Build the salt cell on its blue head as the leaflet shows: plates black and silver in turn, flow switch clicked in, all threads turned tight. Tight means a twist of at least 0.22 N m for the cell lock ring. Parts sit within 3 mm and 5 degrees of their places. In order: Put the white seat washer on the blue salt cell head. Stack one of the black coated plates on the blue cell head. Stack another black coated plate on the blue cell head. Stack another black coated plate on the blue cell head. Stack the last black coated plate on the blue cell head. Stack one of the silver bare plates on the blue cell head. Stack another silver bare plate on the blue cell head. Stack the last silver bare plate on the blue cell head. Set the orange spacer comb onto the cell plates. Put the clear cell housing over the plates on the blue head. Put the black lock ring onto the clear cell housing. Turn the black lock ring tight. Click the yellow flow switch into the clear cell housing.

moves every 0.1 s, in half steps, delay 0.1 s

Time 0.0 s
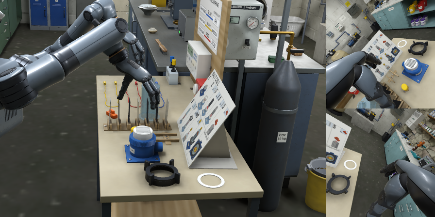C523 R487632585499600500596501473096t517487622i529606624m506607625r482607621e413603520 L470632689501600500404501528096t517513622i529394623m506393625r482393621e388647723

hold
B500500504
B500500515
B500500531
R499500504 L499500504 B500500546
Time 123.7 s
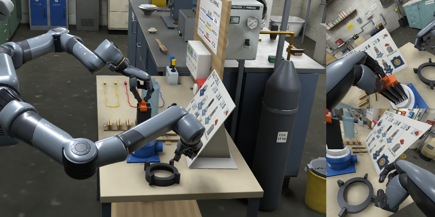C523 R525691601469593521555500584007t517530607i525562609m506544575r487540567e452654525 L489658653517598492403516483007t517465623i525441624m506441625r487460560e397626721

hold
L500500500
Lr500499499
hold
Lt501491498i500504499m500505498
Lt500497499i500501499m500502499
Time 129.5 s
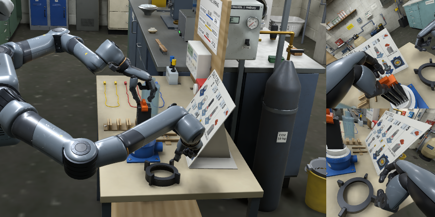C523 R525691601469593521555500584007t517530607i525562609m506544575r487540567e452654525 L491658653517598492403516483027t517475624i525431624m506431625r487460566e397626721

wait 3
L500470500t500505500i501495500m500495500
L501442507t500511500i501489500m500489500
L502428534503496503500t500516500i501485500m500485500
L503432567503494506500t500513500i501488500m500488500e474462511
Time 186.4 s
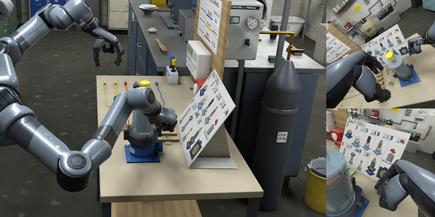C523 R508677629487588545596500528000t524544581i524547624m506544575r487540566e448664525 L455623652501600498407501463056t517489624i527417625m506417625r487460567e387602720

hold
hold
hold
L497500500
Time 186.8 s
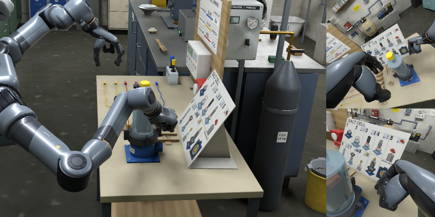C523 R508677629487588545596500528000t524544581i524547624m506544575r487540566e448664525 L456624652501600498407500463056t517489624i527417625m506417625r487460567e387602719

hold
hold
hold
hold
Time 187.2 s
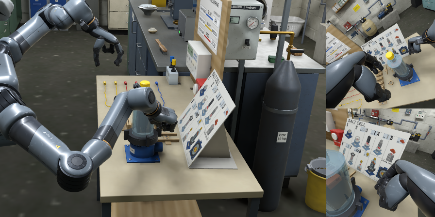C523 R508677629487588545596500528000t524544581i524547624m506544575r487540566e448664525 L455624652501600498407500463056t517489624i527417625m506417625r487460567e387602719

hold
hold
hold
hold
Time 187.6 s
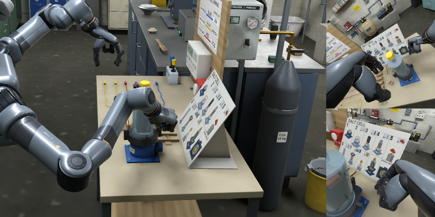C523 R508677629487588545596500528000t524544581i524547624m506544575r487540566e448664525 L455624652501600498407500463056t517489624i527417625m506417625r487460567e387602719

done
